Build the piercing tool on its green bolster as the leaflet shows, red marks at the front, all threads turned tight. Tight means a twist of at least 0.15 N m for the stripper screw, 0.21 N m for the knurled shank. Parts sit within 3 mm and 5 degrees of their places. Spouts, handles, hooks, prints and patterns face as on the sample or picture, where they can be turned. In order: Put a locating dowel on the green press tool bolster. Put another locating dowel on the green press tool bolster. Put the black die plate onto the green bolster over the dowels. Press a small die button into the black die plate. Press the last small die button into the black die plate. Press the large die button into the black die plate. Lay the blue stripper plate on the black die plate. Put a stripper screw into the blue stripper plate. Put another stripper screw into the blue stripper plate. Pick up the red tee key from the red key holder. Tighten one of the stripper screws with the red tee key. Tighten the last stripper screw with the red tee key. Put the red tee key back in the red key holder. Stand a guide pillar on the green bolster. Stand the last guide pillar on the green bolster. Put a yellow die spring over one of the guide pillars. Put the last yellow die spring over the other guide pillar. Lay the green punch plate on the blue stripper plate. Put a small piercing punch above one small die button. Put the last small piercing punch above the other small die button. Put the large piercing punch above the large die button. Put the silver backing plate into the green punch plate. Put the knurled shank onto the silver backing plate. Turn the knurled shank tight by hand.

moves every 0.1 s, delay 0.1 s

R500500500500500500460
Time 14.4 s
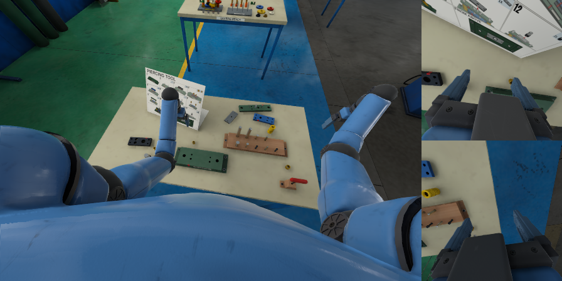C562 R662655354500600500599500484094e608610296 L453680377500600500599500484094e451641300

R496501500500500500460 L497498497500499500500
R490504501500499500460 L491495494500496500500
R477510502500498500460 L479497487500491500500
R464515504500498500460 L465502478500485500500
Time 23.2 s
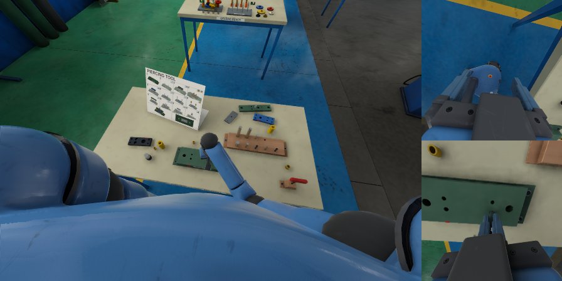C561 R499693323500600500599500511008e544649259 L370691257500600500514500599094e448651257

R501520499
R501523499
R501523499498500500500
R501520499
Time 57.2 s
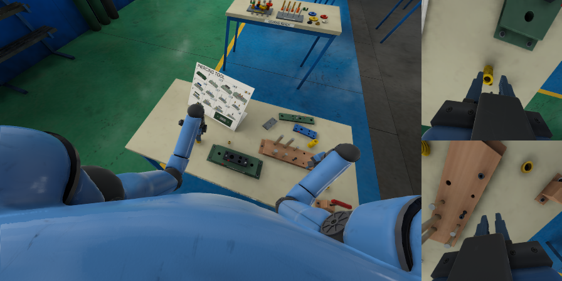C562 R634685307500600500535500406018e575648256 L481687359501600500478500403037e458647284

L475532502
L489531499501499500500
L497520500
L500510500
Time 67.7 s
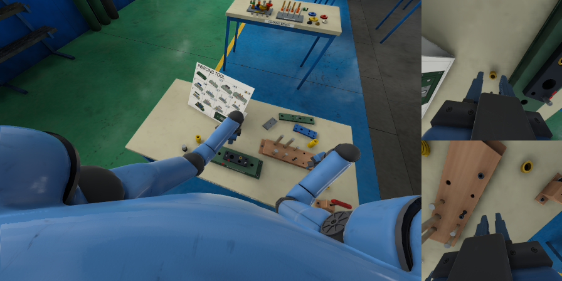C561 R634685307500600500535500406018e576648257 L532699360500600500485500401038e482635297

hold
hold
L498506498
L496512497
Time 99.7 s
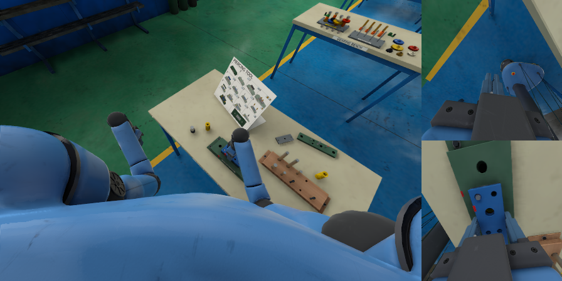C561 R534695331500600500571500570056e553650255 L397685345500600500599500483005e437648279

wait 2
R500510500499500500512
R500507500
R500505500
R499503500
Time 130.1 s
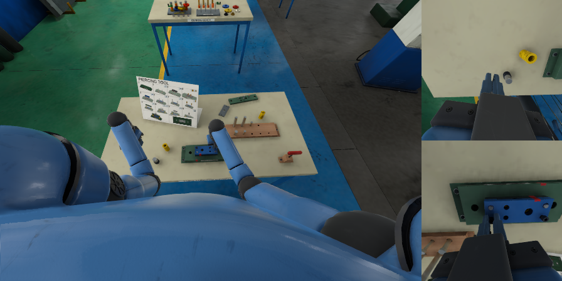C561 R507702348500600500402500479012e541643276 L397685345500600500599500483005e437648279

hold
R501501501500525500500
R500501501500549500500
R500501501500558500500
R500501501500559500500
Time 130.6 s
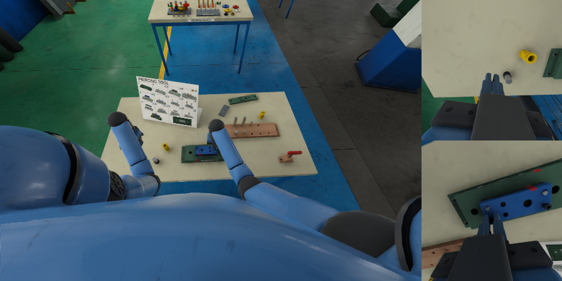C561 R507702348500600500401500515012e541643276 L397685345500600500599500483005e437648279

R500501501500560500500
R500501501500560500500
R501501501500559500500
R501501501500559500500
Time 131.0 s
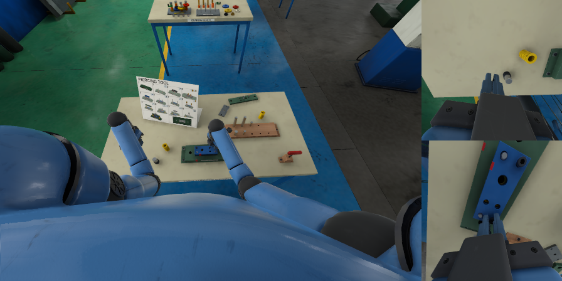C561 R507702348500600500449500586012e540643276 L397685345500600500599500483005e437648279

R501501501500560500500
R501501501500560500500
R501501501500560500500
R501501501500560500500
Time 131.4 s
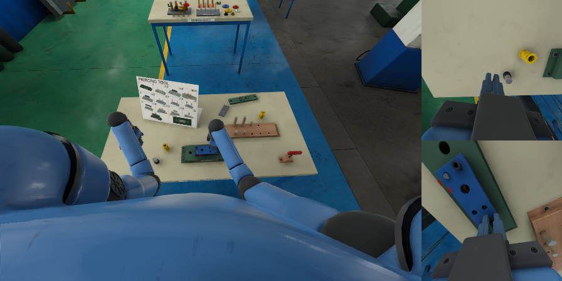C561 R507702348500600500536500593012e540643276 L397685345500600500599500483005e437648279

R501501501500559500500
R501501501500559501500
R501501501500560501500
R501501501500560500500
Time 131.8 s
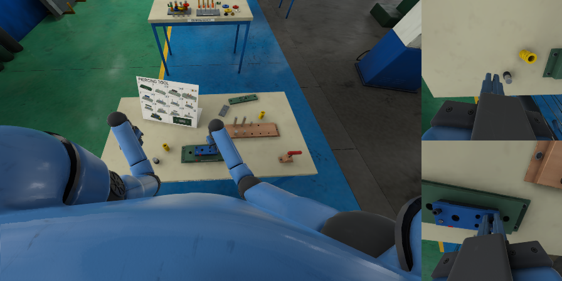C561 R507702349500600500595500531012e540643276 L397685345500600500599500483005e437648279

R501501501500559500500
R501501501500560500500
R501501500500560500500
R501501500500559501500
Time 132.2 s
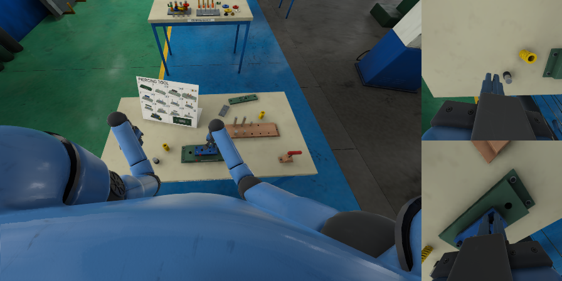C561 R507702349500600500584500445012e540643276 L397685345500600500599500483005e437648279

R501501500500559501500
R501501500500560500500
R501501500500560500500
R501501500500559500500
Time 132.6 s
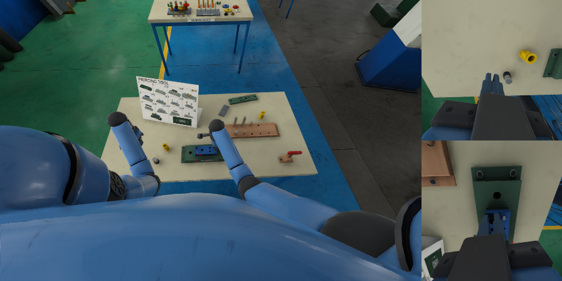C561 R508702348500600500509500400012e541643276 L397685345500600500599500483005e437648279

R501501500499559500500
R501501500499556500500
R501501500500535500500
hold
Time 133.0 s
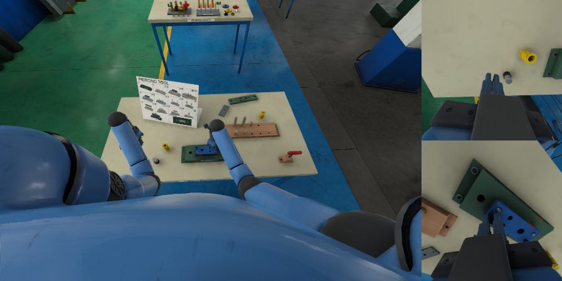C561 R508702348500600500430500428012e541643276 L397685345500600500599500483005e437648279

R501500501500502500500
hold
R501500501500500500510
hold
R501499501
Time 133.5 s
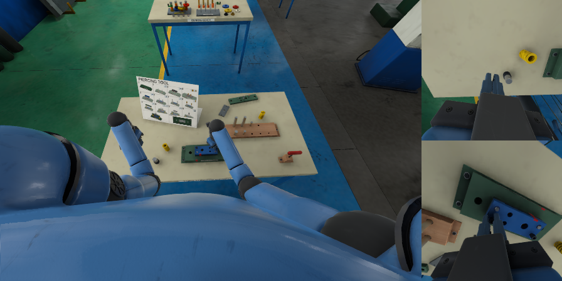C561 R508702348500600500423500436012e541643275 L397685345500600500599500483005e437648279

R501498501
hold
hold
R500499499
hold
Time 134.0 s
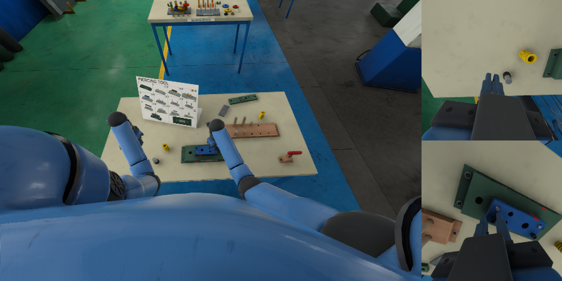C562 R508702348500600500423500436022e541643275 L397685345500600500599500483005e437648279

hold
R500494500
R503488500500500500523
R518483498500496500500
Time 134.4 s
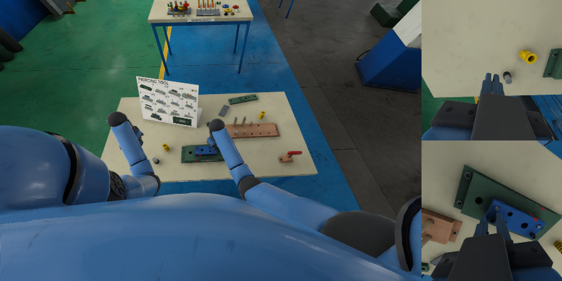C561 R508700348500600500423500436022e541643275 L397685345500600500599500483005e437648279

R536481495500492500500
R549483493500489500500
R557486492500487500500
R560489492500486499500
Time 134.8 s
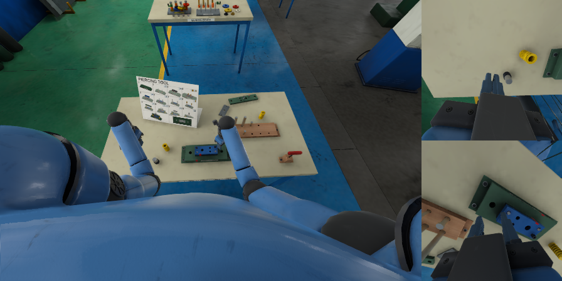C562 R521693347499600500430500429045e547645271 L397685345500600500599500483005e437648279

R560490492500486499500
R559491492499486499500
R559491492499486499500
R560492492500486499500
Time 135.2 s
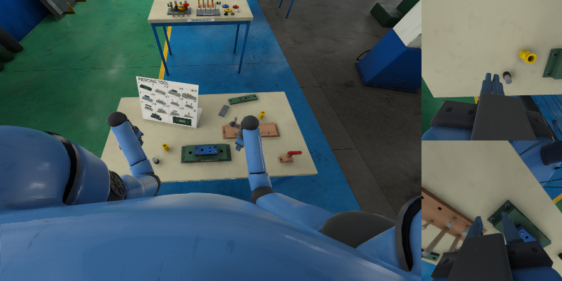C561 R547688343499600500446500416045e554648266 L397685345500600500599500483005e437648279

R561492492500486500500
R560493492500486500500
R560493493500486499500
R561493493500486499500
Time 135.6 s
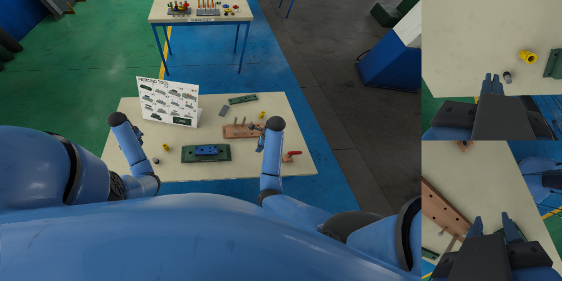C561 R574685340499600500466500406045e561648264 L397685345500600500599500483005e437648279

R561493493500485499500
R560494492500486499500
R560496493500486499500
R557498493500487499500
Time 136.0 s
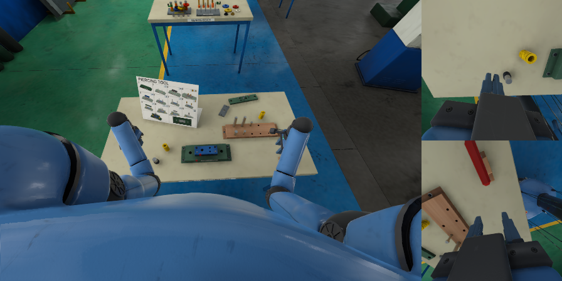C562 R600682336499600500487500401045e569646267 L397685345500600500599500483005e437648279

R552500494500488499500
R537503495500491499500
R521505497500495499500
R509504499
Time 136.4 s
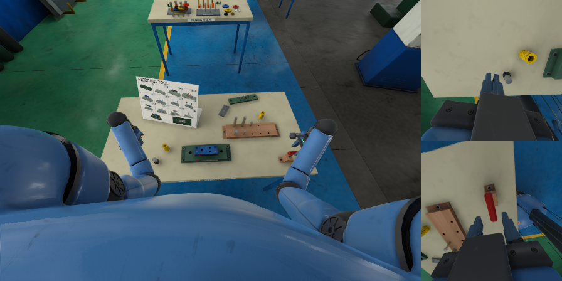C561 R621682334499600500504500400045e577644270 L397685345500600500599500483005e437648279

hold
hold
R499499501500500500500
R500500500
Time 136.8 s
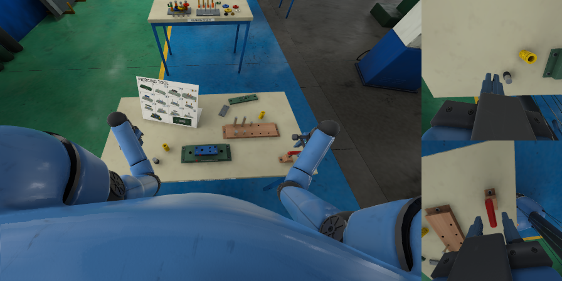C561 R624683334500600500506500400045e579643270 L397685345500600500599500483005e437648279

hold
hold
hold
hold
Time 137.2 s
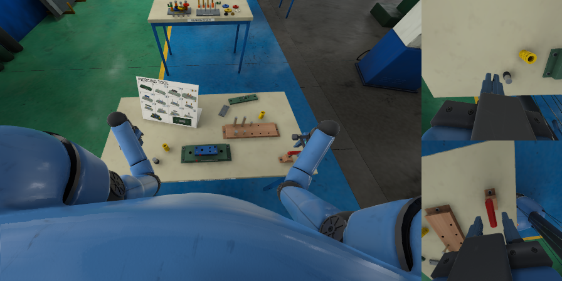C561 R624683334500600500506500400045e578643271 L397685345500600500599500483005e437648279

hold
hold
R500499501
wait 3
R499505499
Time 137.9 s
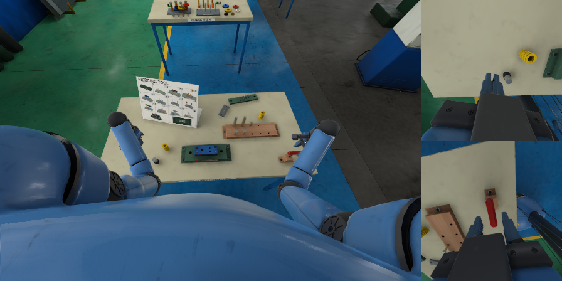C561 R624683334500600500506500400045e579643271 L397685345500600500599500483005e437648279

R499511500
R500520500
R500527500
R500530499
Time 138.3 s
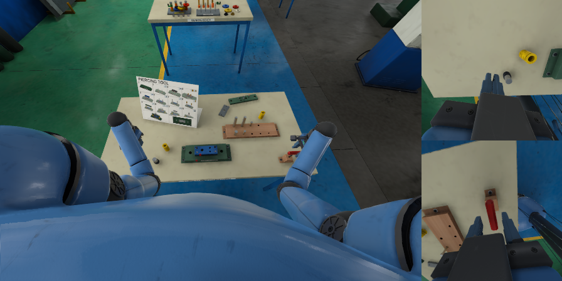C561 R624688334500600500506500400045e578644270 L397685345500600500599500483005e437648279

R500528500
R500521500
R499514500500500500464
R499508500
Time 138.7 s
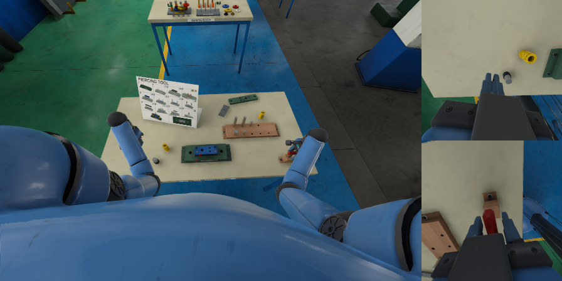C562 R624700334500600500506500400045e577644269 L397685345500600500599500483005e437648279

R500503500
hold
hold
hold
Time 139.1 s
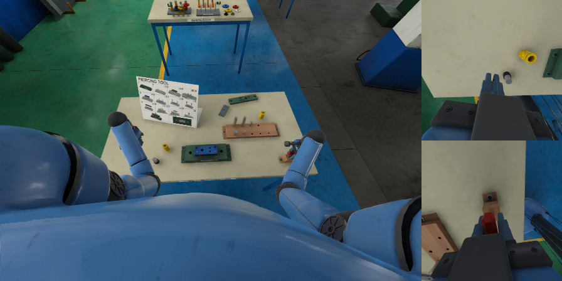C561 R623702334500600500506500400022e577644269 L397685345500600500599500483005e437648279

hold
hold
R500494500
R500487500
R500480500
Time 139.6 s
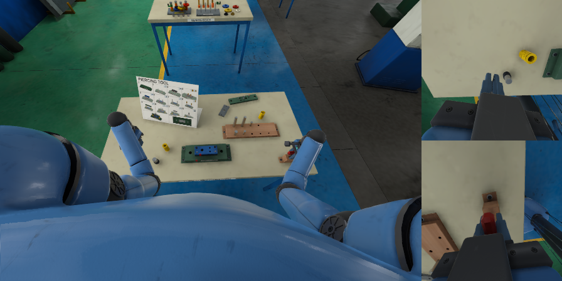C562 R623701334500600500506500400021e577644269 L397685345500600500599500483005e437648279

R500476500
R500475500
R498476500500498500500
R487480501500485500500
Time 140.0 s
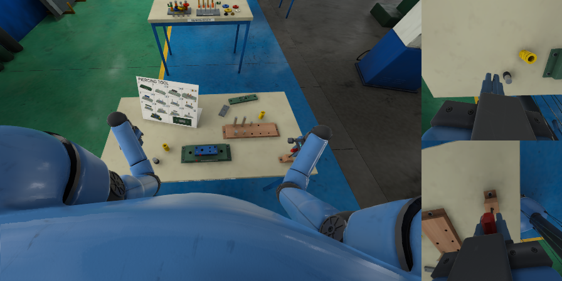C561 R623691334500600500506500400021e578644270 L397685345500600500599500483005e437648279

R475485503500471500500
R466492504500460500500
R461497505500454500500
R459501505500452500500
